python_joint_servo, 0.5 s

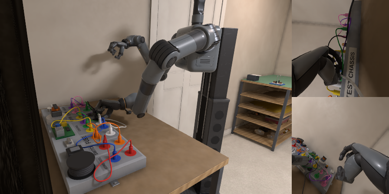R joints 13 24 -5 138 48 -70 -3, 529 -103 335, 38 40 -83, 61 57 55, 9, tips 17 29 108, 26 64 109, 6 44 75, -13 40 67. L joints 67 45 -122 92 -20 -80 100, 614 196 50, 62 56 -56, -79 42 -45, 0, tips 9 -38 105, 25 -56 109, 6 -45 64, -14 -43 56. Torso joints 752. Base. Camera 497 1039 408, -15 -95 -28, -99 15 4
right.servo_j([0.221, 0.422, -0.083, 2.400, 0.842, -1.229, -0.047])
right.gripper.move(0.009)
right.move_thumb(0.017, 0.029, 0.108)
right.move_index(0.026, 0.064, 0.109)
right.move_middle(0.006, 0.044, 0.075)
right.move_ring(-0.013, 0.040, 0.067)
left.servo_j([1.166, 0.793, -2.123, 1.610, -0.342, -1.403, 1.743])
left.gripper.move(0.000)
left.move_thumb(0.009, -0.038, 0.105)
left.move_index(0.025, -0.056, 0.109)
left.move_middle(0.006, -0.045, 0.064)
left.move_ring(-0.014, -0.043, 0.056)
torso.move(0.752)
base.move(0.000, 0.000, 0.000)

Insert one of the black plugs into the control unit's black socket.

right.servo_j([0.220, 0.421, -0.087, 2.401, 0.838, -1.228, -0.045])
right.move_index(0.025, 0.064, 0.109)
left.servo_j([1.171, 0.806, -2.119, 1.626, -0.341, -1.401, 1.736])
left.move_thumb(0.020, -0.054, 0.097)
left.move_index(0.023, -0.036, 0.097)
left.move_middle(0.006, -0.045, 0.063)
left.move_ring(-0.013, -0.043, 0.056)
